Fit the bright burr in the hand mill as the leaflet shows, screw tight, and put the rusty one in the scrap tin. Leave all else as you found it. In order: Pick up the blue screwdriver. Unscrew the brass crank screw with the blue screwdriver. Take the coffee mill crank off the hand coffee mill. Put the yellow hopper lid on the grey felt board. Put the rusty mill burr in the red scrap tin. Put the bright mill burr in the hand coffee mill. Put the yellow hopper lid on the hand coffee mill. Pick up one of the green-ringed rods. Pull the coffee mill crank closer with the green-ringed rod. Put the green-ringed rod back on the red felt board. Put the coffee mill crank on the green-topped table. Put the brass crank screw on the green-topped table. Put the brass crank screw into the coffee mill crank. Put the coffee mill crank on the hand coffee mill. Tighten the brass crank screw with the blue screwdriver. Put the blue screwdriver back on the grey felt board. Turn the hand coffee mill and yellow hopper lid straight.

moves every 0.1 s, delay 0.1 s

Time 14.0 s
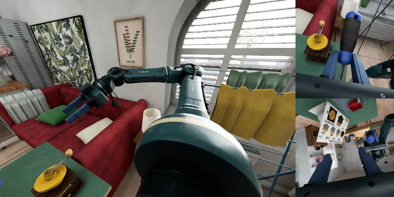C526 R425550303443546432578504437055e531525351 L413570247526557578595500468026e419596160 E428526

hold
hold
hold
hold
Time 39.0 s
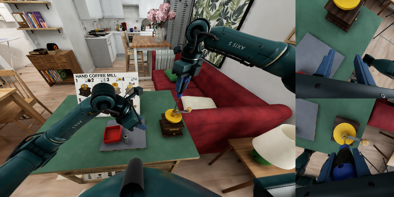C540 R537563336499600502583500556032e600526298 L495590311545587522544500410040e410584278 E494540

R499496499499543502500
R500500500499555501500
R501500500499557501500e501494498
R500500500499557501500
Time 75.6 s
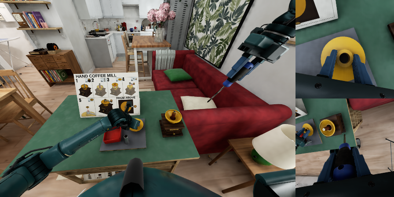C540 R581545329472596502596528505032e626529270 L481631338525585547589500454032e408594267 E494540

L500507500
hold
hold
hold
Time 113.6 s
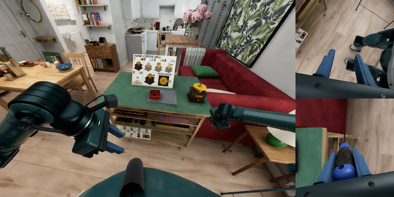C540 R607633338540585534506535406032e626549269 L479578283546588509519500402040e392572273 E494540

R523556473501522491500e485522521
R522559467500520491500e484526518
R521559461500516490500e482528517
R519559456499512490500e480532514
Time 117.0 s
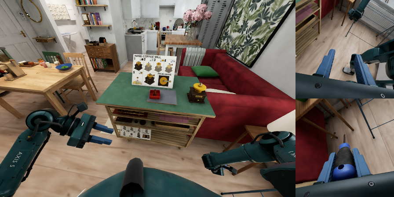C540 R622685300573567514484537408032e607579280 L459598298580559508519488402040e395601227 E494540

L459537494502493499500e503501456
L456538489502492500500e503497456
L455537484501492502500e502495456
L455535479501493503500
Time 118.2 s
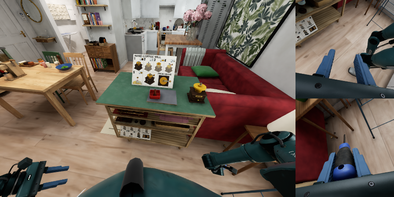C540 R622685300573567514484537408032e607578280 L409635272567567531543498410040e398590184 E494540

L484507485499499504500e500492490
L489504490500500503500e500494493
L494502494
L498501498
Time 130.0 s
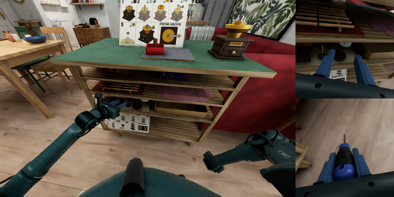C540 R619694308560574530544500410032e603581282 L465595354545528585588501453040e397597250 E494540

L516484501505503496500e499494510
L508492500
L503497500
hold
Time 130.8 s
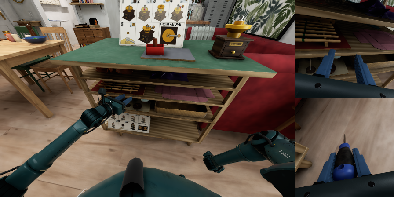C540 R619694308560574530544500410032e603581282 L472589355548521585587500451032e399596254 E494540

L516505516e526512510
L517506518e528511511
L517506518e525508513
L516506518e521504514
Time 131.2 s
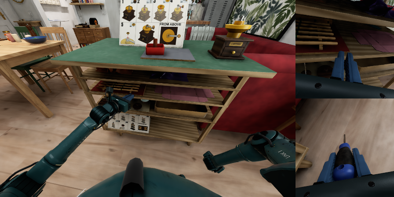C540 R619695308560574530544500410032e603581282 L479591362549521585587500450000e410601259 E494540

L515506517
L513504516
L510504514
L508503513
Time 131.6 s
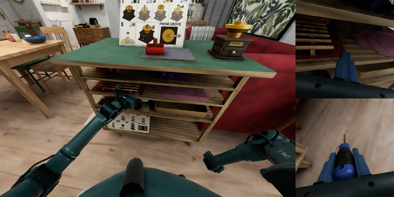C540 R619694308560574530544500410032e603581282 L485593370549521585587500450000e416600264 E494540

L507503513
L508503513
L507503513
L508503513
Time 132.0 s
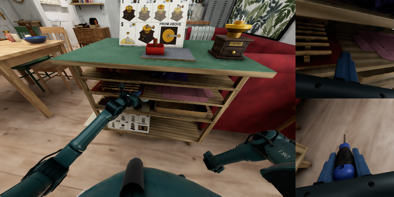C540 R619694308560574530544500410032e603581282 L488595375548521585587500450000e420599268 E494540

L507503512
L506503509
L503502507
L502500504
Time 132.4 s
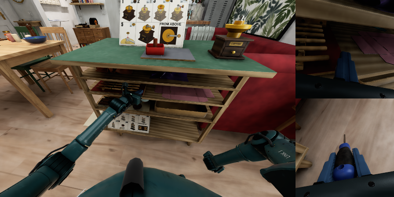C540 R619694308560574530544500410032e603581282 L491596380548521585587500450000e424597272 E494540

hold
hold
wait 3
L498500500
L497500500
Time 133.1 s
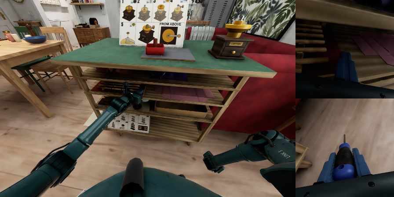C540 R619694308560574530544500410032e603581282 L491596380548521585587500450000e424597272 E494540

L497500500
L497500500
L497500501
L496500501
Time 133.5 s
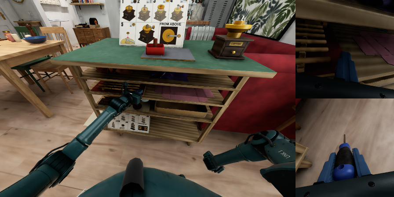C540 R619694308560574530544500410032e603581282 L489596380548521585587500450000e423597272 E494540

L496500501
L496500500
L497500500
L497500500
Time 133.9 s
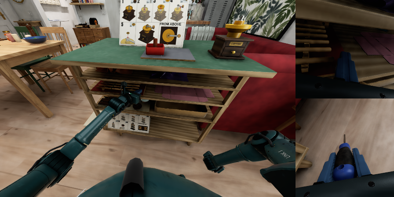C540 R619694308560574530544500410032e603581282 L488596381548521585587500450000e421597272 E494540

L497500501
L497500501
L497500501
L497500500
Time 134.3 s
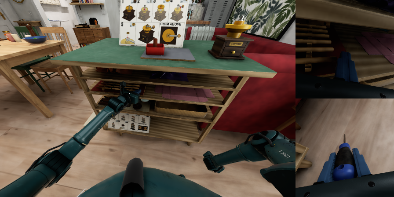C540 R619694308560574530544500410032e603581282 L487596381548521585587500450000e420596272 E494540

L497500500
L497500500
L496499501
L497499501
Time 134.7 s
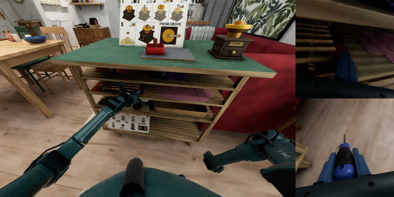C540 R619694308560574530544500410032e603581282 L485596381548521585587500450000e419596272 E494540

L498500500
hold
L500500500
hold
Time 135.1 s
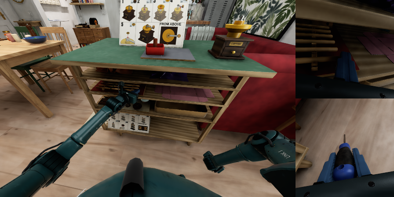C540 R619694308560574530544500410032e603581282 L485596381548521585587500450000e419596271 E494540

hold
L501500499
L502500498500500500522
L501498494
L498496489
L493494482
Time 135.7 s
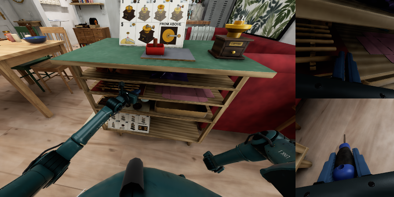C540 R619694308560574530544500410032e603581282 L485595379548521585587500450013e418597270 E494540

L488492477e482504484
L485490474
L484490473
L485491475501501501500
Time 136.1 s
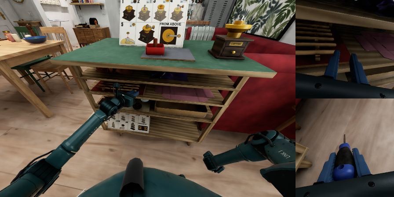C540 R619694308560574530544501410032e603581282 L480592369548521585587500451022e411599262 E494540

L485493479502501504500
L485495485503500508500
L485499491505500511500
L485501497507501514500
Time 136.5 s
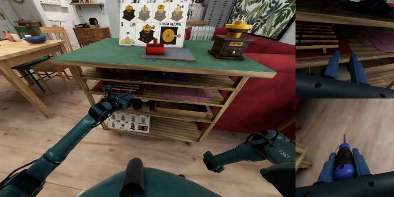C540 R619694308560574530544500410032e603581282 L474589361547522586586509450022e403598257 E494540

L485502500507501516500e492497496
L485501502508501517500e497500495
L485502501508500517500e498501494
L485503501508500517500e497501494
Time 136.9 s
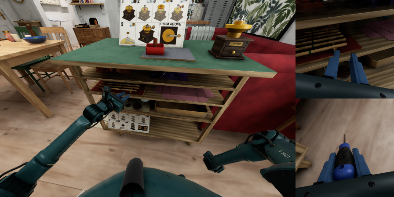C540 R619694308560574530544500410032e603581282 L467590361543523587581534451022e401597255 E494540

L485502501507500517500e498502494
L485502502507501517500e498502494
L485502501508501517500e498502494
L485503501508500517500e498502493
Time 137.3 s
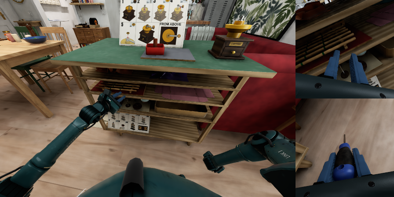C540 R619695308560574530544500410032e603581282 L461590362538523589568558456022e399598252 E494540

L486502501508500517500e499502493
L485501502508500517500e499502493
L485502502507500517500e499502493
L485502501507501517500e501504493
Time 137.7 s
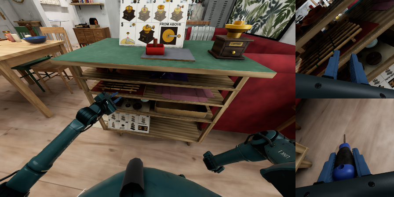C540 R619695308560574530544500410032e603581282 L455591362533522592551578464022e399598249 E494540

L485502501508501517500e503507491
L485502501508500516500e505508491
L485501501508500517500e505506492
L486501501508500517500e504505492
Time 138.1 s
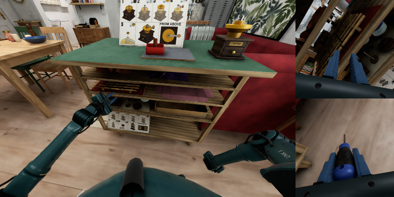C540 R619694308560574530544500410032e603581282 L448592363528519594530592473022e400601246 E494540

L486502501507500516500e503505493
L487501501507501515500e502504494
L487501501506501514500e501503494
L491500501505500511500e501502496
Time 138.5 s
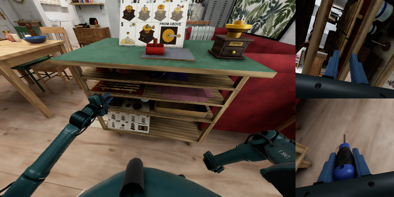C540 R619694308560574530544500410032e603581282 L442592363526515595507598482022e401602243 E494540

L495500501503500507500e502501497
L498500500e501501498
Le500500499
hold
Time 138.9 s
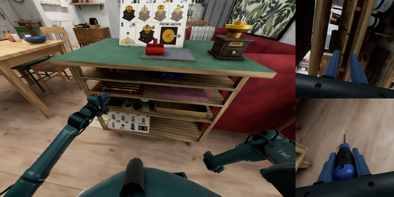C540 R619695308560574530544500410032e603581282 L440593363525514596498599486022e401603242 E494540

hold
B499499500
B498494500
L500500500 B496486500
B495479500
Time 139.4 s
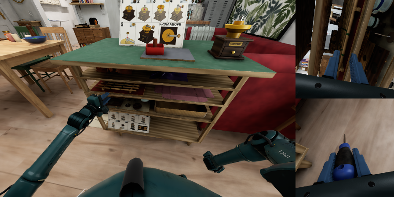C540 R619694308560574530544500410032e604581282 L440593363525514596498599486022e402603242 E494540

B494473500
B493469500
B492467500
B491466500
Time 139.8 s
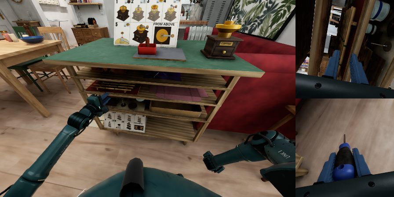C540 R619695308560574530544500410032e605581282 L440593363525514596498599486022e403603242 E494540

B491467500
B492469500
B494473500
B495478499
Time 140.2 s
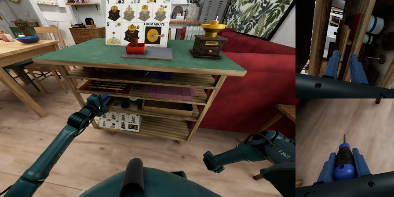C540 R619695308560574530544501410032e605581282 L440593363525514596498599486022e403603242 E494540

B496484499
B498492500
hold
hold
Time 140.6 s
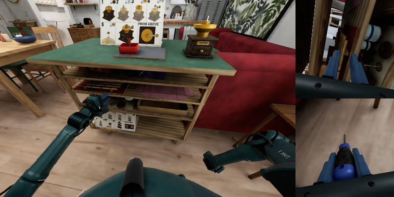C540 R619695308560574530544501410032e603581282 L440593363524514596498599486022e401603242 E494540

hold
hold
hold
L501500503
L501501508e507502506
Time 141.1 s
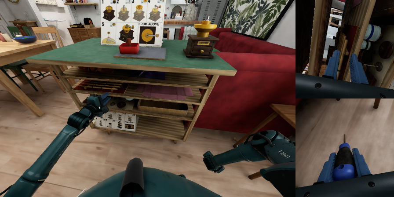C540 R619695308560574530544500410032e603581282 L440593363525514596498599486022e401603242 E494540

L502502513e512504510
L503503517e515505513
L503503519e515504515
L503503519e516503515
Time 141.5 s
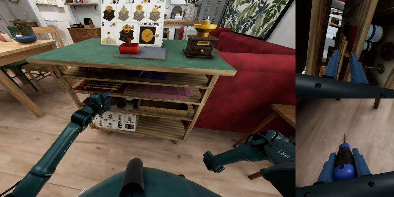C540 R619695308560574530544500410032e603581282 L441594369525514596498599486022e407604248 E494540

L503503519e515502515
L504504518
L503503514
L502501510
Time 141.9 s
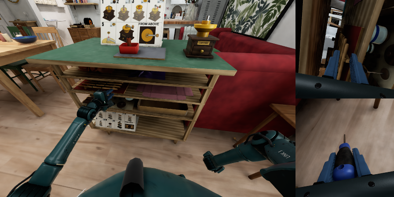C540 R619694308560574530544500410032e603581282 L443595377525514596498599486022e412604254 E494540

hold
hold
hold
L500500501
L500500503
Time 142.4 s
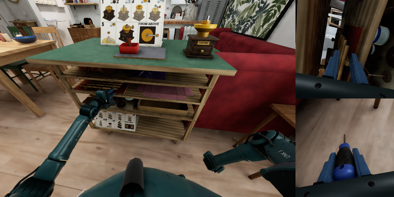C540 R619694308560574530544500410032e603581282 L443595379525514596498599486022e412604255 E494540

L501500505
L501500505
L501500504
L500500504
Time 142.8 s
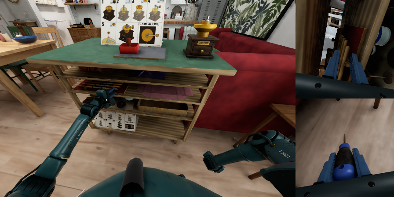C540 R619694308560574530544500410032e603581282 L443595381525514596498599486022e413603257 E494540

L500500505
L501500505
L501500504
L501500504
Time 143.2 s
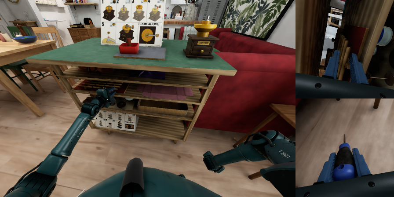C540 R619694308560574530544500410032e603581282 L444595383525514596498599486022e413602259 E494540

L500500504
L500500502
hold
hold
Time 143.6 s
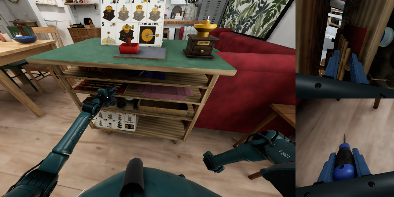C540 R619694308560574530544500410032e603581282 L444595384525514596498599486022e413602259 E494540

L500500501
L501500502
L502500503
L502500503
L501501503
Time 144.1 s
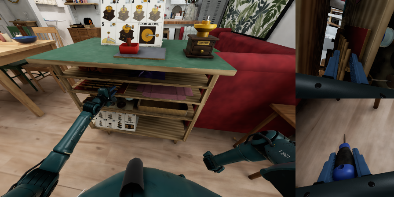C540 R619694308560574530544500410032e603581282 L444595385525514596498599486022e414601260 E494540

hold
L500502500
hold
L500502500
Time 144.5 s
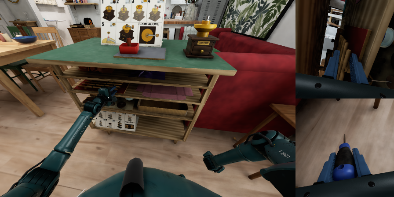C540 R619694308560574530544500410032e603581282 L444596385525514596498599486022e414601261 E494540

L500502500
L500500500
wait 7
L500500501
hold
L500500501
L500500501
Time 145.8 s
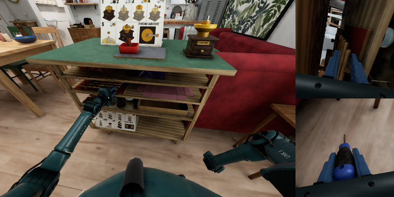C540 R619694308560574530544500410032e603581282 L444596386525514596498599486022e414601261 E494540

hold
L500500502
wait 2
L501500501
hold
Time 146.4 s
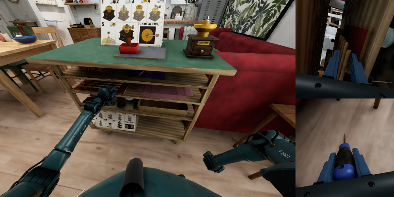C540 R619694308560574530544500410032e603581282 L444596386525514596498599486022e414601262 E494540

L500500501
L500500501
L500500502
hold
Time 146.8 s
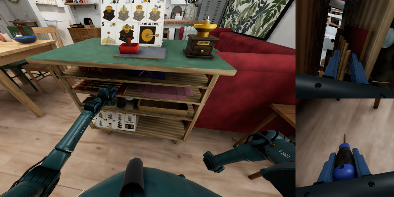C540 R619694308560574530544500410032e603581282 L444596387525514596498599486022e414601262 E494540

L500500501
L500501501
hold
L500500501
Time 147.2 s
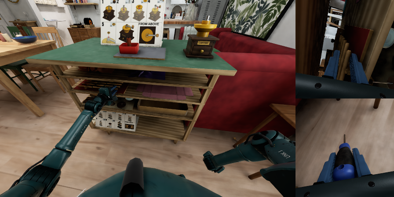C540 R619694308560574530544500410032e603581282 L445596387525514596498599486022e414600262 E494540

hold
hold
hold
L501500501
